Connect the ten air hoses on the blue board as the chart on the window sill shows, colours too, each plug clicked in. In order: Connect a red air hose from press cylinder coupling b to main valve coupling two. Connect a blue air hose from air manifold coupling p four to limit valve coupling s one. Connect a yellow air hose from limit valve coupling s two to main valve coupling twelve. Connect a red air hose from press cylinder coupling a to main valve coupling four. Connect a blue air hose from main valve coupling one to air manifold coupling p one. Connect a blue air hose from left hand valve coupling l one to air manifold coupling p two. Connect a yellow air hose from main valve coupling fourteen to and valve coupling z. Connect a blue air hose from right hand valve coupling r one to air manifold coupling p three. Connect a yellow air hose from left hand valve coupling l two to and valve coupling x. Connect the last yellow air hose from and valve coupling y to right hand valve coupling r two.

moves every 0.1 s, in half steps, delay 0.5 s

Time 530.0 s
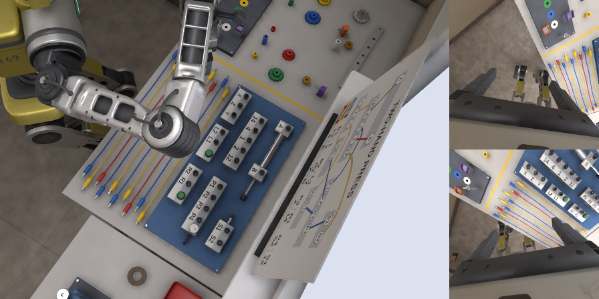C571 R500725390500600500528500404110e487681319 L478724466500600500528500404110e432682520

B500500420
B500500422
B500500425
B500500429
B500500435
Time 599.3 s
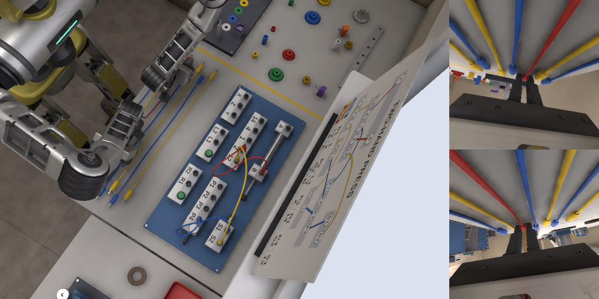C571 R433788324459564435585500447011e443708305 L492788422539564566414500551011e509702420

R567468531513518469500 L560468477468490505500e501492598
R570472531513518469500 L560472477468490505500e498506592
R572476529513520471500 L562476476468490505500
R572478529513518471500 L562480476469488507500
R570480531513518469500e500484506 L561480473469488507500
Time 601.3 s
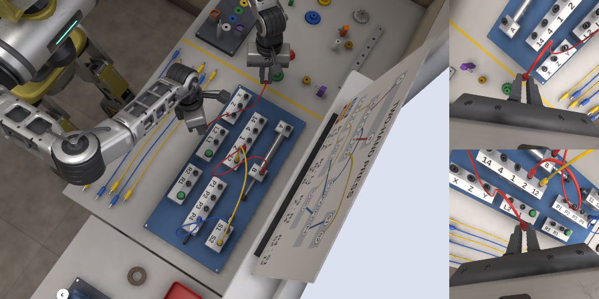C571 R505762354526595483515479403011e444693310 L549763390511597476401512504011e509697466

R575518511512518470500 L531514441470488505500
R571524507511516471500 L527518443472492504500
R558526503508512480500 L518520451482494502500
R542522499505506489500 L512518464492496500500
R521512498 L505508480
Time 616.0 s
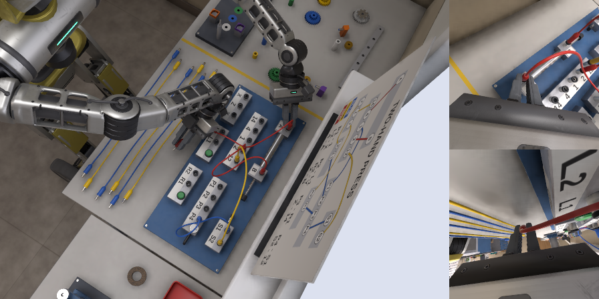C571 R486783349450569449569497428011e456722343 L566776363510576436401500485011e512718449

R540476519510516469500
R539478517510516469500
R540480519509516467500
R542484517509516467500
R542486517510516469500
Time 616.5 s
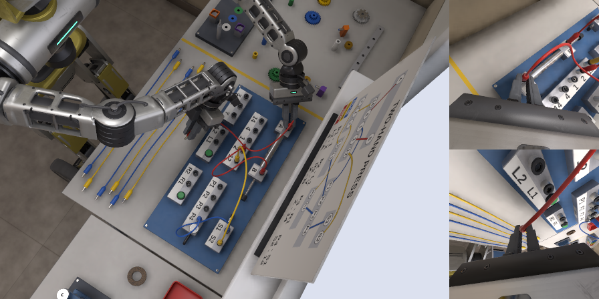C571 R495774354466586463554485417011e456711335 L566776363510576436401500485011e512718449

R542486517510516469500
R543488516510516469500
R546490513510516469500
R546490510512516467500
R544492509509516467500e494490486
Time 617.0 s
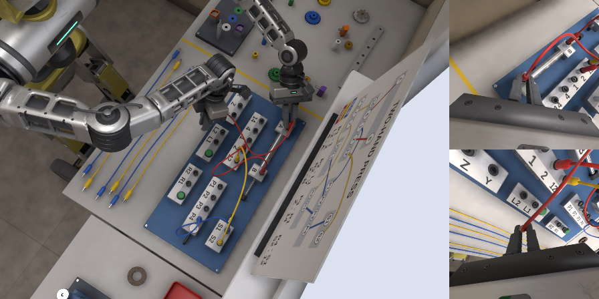C571 R506768359489596474535480409011e455705331 L566776363510576436401500485011e512718449

R545494507509516467500e497490492
R548498504510516469500
R547500500510516469500
R547504497509516467500
R547508494509516467500
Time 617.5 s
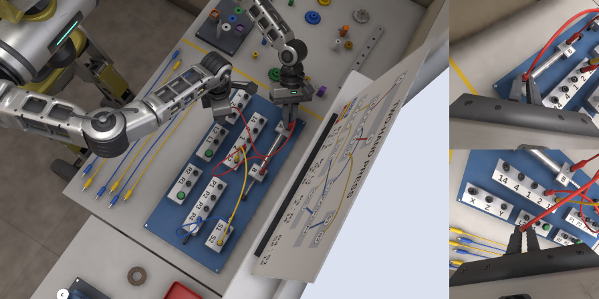C571 R517765363516597484514482403011e453704327 L566776363510576436401500485011e512718449

R545510493510514469500
R544512489510514469500
R542518488509514470500
R538522489508512477500
R527518492504506487500
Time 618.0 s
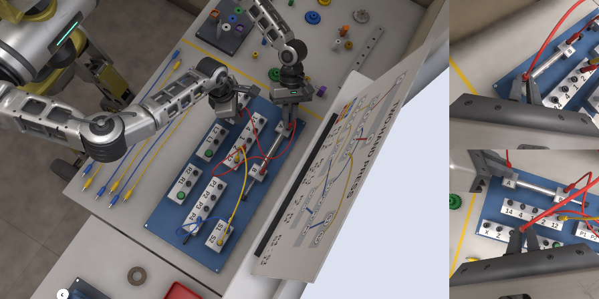C571 R530765363542590487494489401011e453704324 L566776363510576436401500485011e512718449

R513508495500502494500
hold
hold
hold
hold
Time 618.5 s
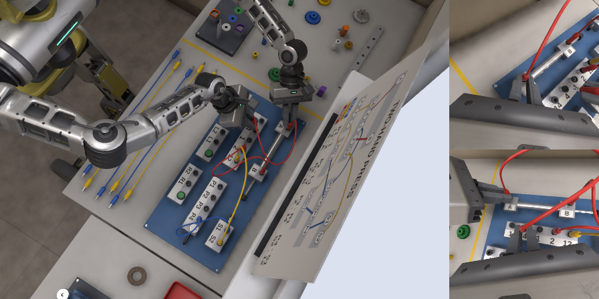C571 R541769361562578488481500402011e452710323 L566776363510576436401500485011e512718449

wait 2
R503506500503500514500
R504510498506502528500
R503514500507500534500
R501516501507500531500
R500512503503500520500
R500506503502500507500
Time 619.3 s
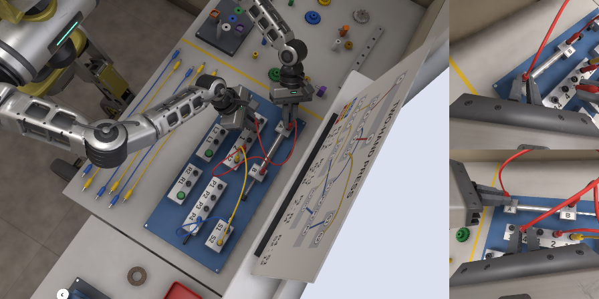C571 R542770360563577488481500402011e452711323 L566776363510576436401500485011e512718449

hold
R501500499
hold
hold
hold
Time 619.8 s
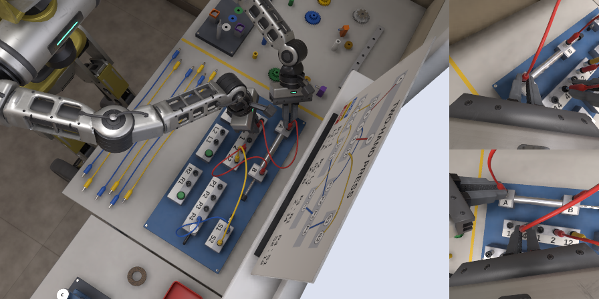C571 R542773360542590492480500402011e455713333 L566776363510576436401500485011e512718449

R500506500
R500512500
R500516500
R500514500
R500516500
R501520499
hold
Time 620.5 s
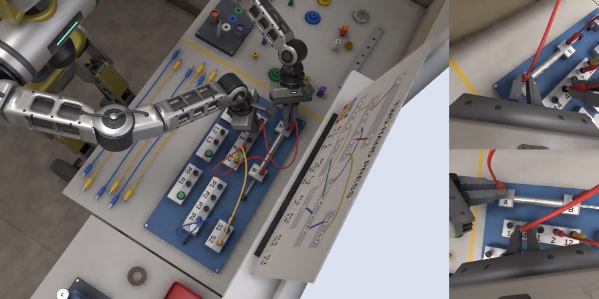C571 R542773360542591492480501402011e455714333 L566776363510576436401500485011e512718449

R501516499500500503510
R503512500499500501508
R503508500500500500500e502496504
hold
R501498499500500497500
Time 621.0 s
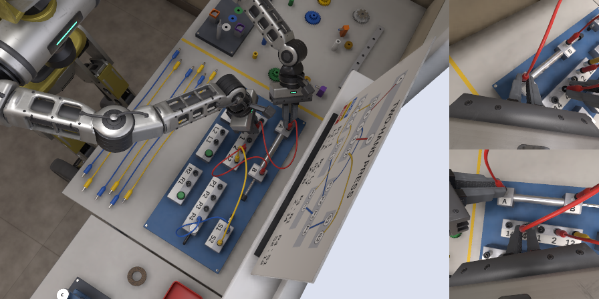C571 R542775360542590492480501402011e455715333 L566776363510576436401500485011e512718449

R501494499497500486500
R500490500495500473500
R497492500493500466500
R497494500493500469500
R499498501497500480500
